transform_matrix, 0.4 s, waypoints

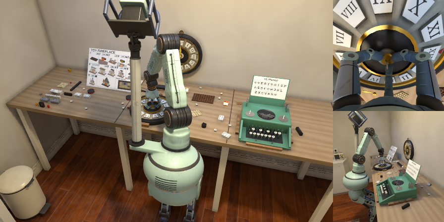R 287 254 815, 1 1 -100, 81 -59 0, 19, tips 0 -21 131, 14 8 131, -13 9 131. Base. Camera -1063 -244 1858, 77 23 -60, 27 -96 -2
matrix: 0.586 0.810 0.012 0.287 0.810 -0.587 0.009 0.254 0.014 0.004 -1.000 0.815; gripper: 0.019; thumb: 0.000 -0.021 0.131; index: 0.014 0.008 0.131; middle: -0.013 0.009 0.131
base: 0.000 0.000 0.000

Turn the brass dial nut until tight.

matrix: 0.909 0.418 0.013 0.287 0.418 -0.909 0.003 0.253 0.013 0.003 -1.000 0.815; gripper: 0.004; thumb: 0.000 -0.012 0.127; index: 0.002 0.001 0.123; middle: -0.004 0.002 0.124
